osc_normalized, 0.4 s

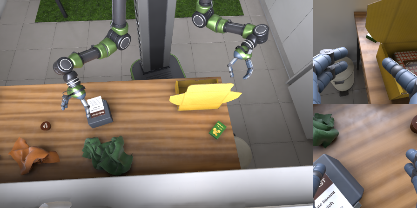R 432 -601 107, 47 -38 -80, -62 -79 1, 121, tips 0 -69 146, 12 68 147, -12 68 147. L 522 259 167, 79 -40 -47, -46 -89 0, 52, tips 0 35 145, 12 -34 147, -12 -34 147. Base. Camera 909 -330 1040, -38 13 -92, 31 95 1

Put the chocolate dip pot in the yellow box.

[-0.064, -0.642, -0.111, -0.032, -0.047, -0.094, -0.91, 0.000, 0.000, 0.000, 0.000, 0.000, 0.000, 0.000, 0.000, 0.000, 0.000, -0.002, 0.001, 0.000, 0.000, 0.000, 0.17, 0.000, 0.000, 0.000, 0.000, 0.000, 0.000, 0.000, 0.000, 0.000, 0.000, 0.000, 0.000]
